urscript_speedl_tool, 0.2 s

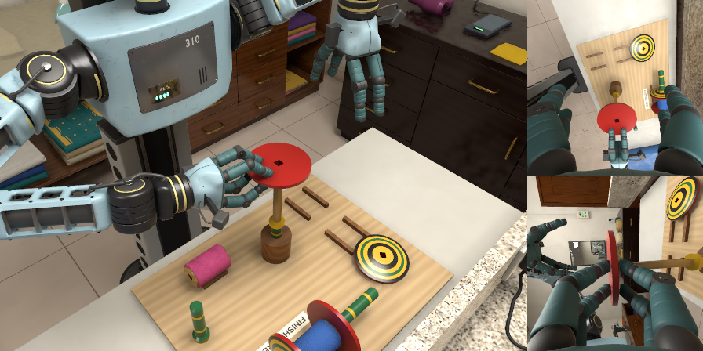R -4 510 558, 86 14 49, -12 99 -7, 5, tips 19 -11 130, 19 11 131, -19 11 131, -19 -11 131. L 141 398 640, 0 100 -1, 44 -1 -90, 112, tips 18 69 130, 19 -69 129, -19 -69 130, -19 69 129. Base. Camera 769, 0 68 73, 100 -1 0

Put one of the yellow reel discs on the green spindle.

speedl(in_tool([0.001, 0.042, 0.007, 0.00, 0.00, 0.00]), a=5) # right
rq_move(255) # right
set_thumb([0.000, 0.000, 0.000]) # right
set_index([0.000, 0.000, 0.000]) # right
set_middle([0.000, 0.000, 0.000]) # right
set_ring([0.000, 0.000, 0.000]) # right
speedl(in_tool([0.000, 0.000, 0.000, 0.00, 0.00, 0.00]), a=5) # left
rq_move(0) # left
set_thumb([0.000, 0.000, 0.000]) # left
set_index([0.000, 0.000, 0.000]) # left
set_middle([0.000, 0.000, 0.000]) # left
set_ring([0.000, 0.000, 0.000]) # left
set_base([0.000, 0.000, 0.00])
